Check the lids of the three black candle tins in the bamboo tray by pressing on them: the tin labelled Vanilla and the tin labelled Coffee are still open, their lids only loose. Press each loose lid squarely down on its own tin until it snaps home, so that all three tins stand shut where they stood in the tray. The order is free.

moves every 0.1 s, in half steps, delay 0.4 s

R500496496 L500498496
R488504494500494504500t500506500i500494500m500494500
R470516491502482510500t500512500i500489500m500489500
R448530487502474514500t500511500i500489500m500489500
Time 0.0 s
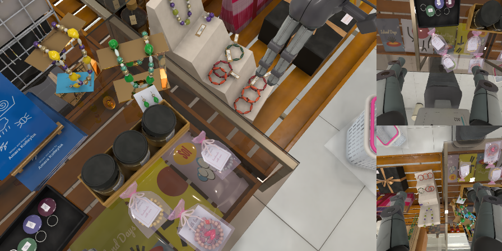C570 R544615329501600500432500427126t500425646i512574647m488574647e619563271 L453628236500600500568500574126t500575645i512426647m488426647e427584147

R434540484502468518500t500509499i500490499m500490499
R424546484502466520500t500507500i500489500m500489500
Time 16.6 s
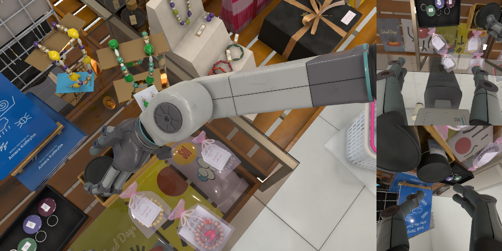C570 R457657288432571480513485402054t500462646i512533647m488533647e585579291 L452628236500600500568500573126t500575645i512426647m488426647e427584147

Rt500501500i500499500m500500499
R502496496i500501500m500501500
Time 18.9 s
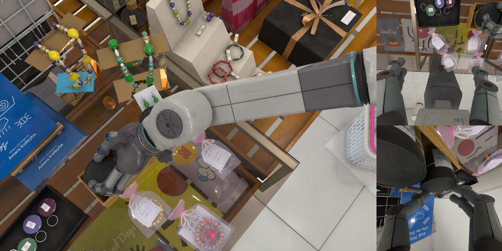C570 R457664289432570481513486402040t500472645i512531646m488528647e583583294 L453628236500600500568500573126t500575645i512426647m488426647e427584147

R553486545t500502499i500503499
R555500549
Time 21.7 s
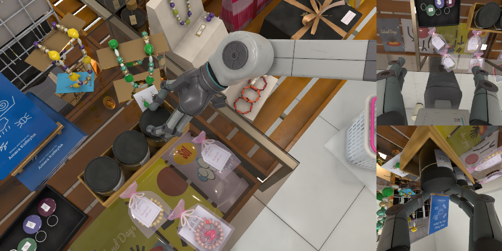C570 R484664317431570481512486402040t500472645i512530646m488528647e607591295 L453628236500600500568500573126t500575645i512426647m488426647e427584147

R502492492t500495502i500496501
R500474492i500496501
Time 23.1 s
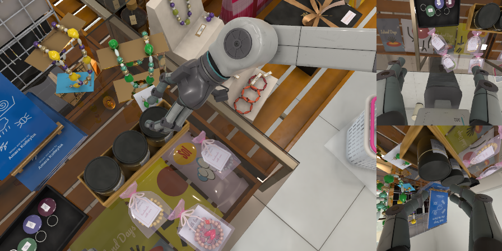C570 R484656317433571481512485402041t500470646i512528647m488528647e608586292 L453628236500600499568500573126t500575645i512426647m488426647e427584147

R551442447t500482500i500519500m500519500e559494469
R553450445t500482500i500519500m500519500
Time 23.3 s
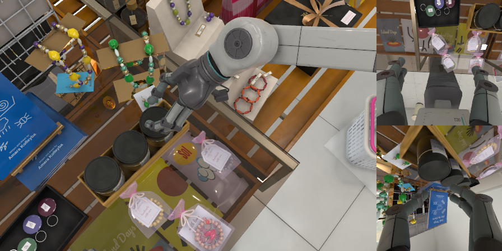C570 R485655316433571481512485402043t500469646i512529647m488529647e609585292 L453628236500600499568500573126t500575645i512426647m488426647e427584147

R543462453t500481500i500519500m500519500
R533474463t500482500i500518500m500518500
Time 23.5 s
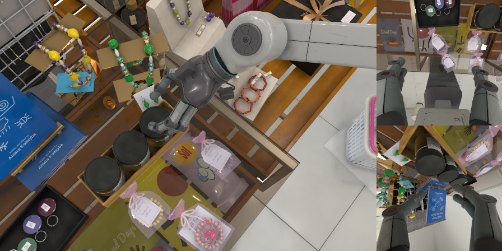C570 R487648314433571481512485402060t500461646i512537647m488538647e613583289 L453628236500600500568500573126t500575645i512426647m488426647e427584147

R517486478t500490500i500513499m500513499
R506494490t500493499
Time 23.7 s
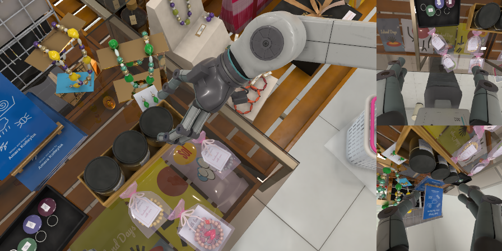C570 R493643309432571481512485402082t500450646i512549647m488549647e620582286 L453628236500600499568500574126t500575645i512426647m488426647e427585147

hold
Ri500501500m500501500
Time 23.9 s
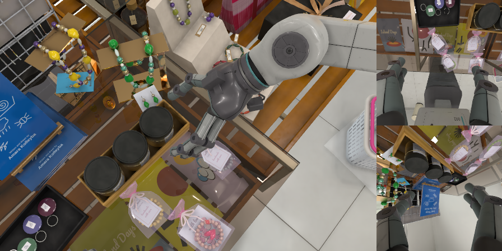C570 R497638304432571481512485402105t500438646i512561647m488561647e626582282 L453628236500600500568500574126t500575645i512426647m488426647e427585147

hold
hold
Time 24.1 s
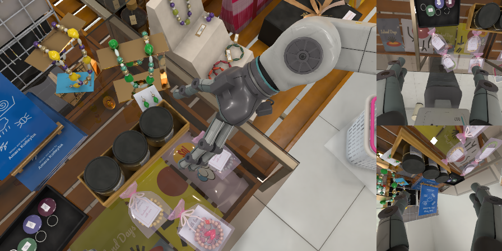C570 R500637302432571481512485402126t500428646i512572647m488572647e628582281 L453628236500600500568500574126t500575645i512426647m488426647e427585147

hold
hold
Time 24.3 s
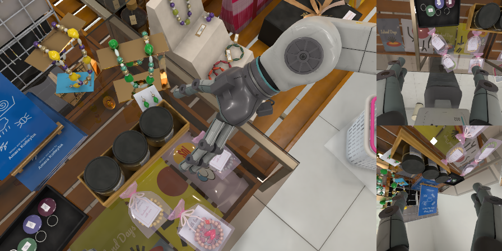C570 R500637302433571481512485402126t500426646i512573646m488573646e628582281 L452628236500600500568500574126t500575645i512426647m488426647e427585147

hold
hold
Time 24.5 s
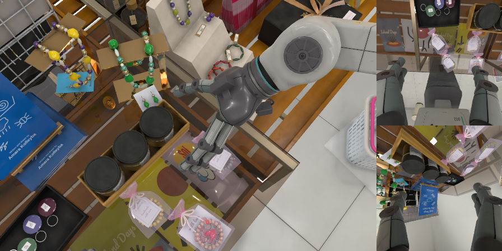C570 R500637302433571481512485402126t500425645i512574646m488574646e628582281 L453628236500600499568500573126t500575645i512426647m488426647e427585147

hold
hold
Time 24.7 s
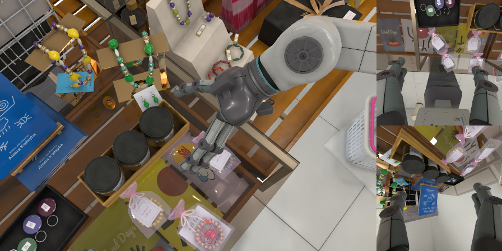C570 R500637302433571481512485402126t500425645i512574646m488574646e628582281 L453628236500600500568500573126t500575645i512426647m488426647e427585147

hold
hold
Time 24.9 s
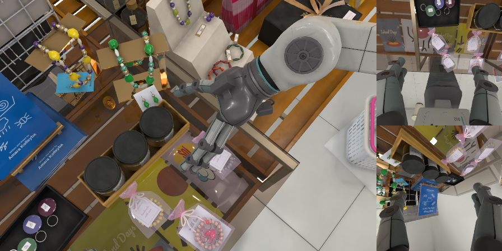C570 R500637302433571481512485402126t500425645i512574646m488574646e628582281 L453628236500600500568500573126t500575645i512426647m488426647e427585147

hold
hold
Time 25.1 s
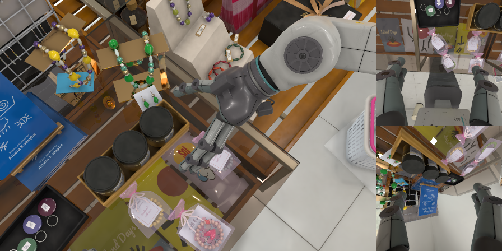C570 R500637302433571481512485402126t500425645i512574646m488574646e628582281 L453628236500600500568500573126t500575645i512426647m488426647e427585147

hold
hold
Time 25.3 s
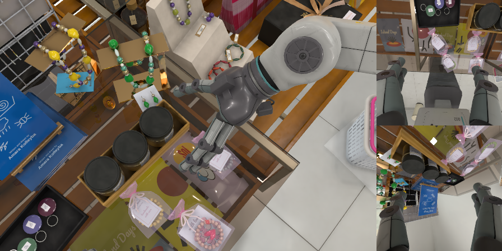C570 R500637302433571481512485402126t500425645i512574646m488574646e628582281 L453628236500600500568500573126t500575645i512426647m488426647e427585147

done
